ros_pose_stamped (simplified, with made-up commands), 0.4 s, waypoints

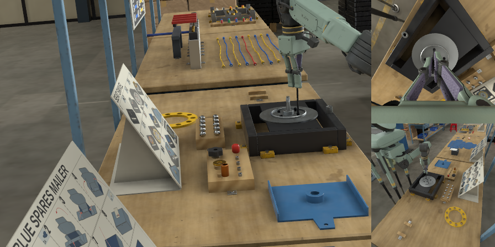R 516 -7 178, -3 -2 -100, 75 66 -4, 4. Base. Camera 797 1758 614, 4 -96 -29, -100 -1 -9
pose: {position: {x: 0.5163, y: -0.0071, z: 0.1778}, orientation: {x: -0.410, y: -0.912, z: 0.018, w: 0.010}}
gripper: {position: 0.0036}
base: {forward: 0.0000, left: 0.0000, turn_left: 0.000}

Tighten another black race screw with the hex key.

pose: {position: {x: 0.5164, y: -0.0070, z: 0.1809}, orientation: {x: -0.408, y: -0.913, z: 0.017, w: 0.010}}
gripper: {position: 0.0000}
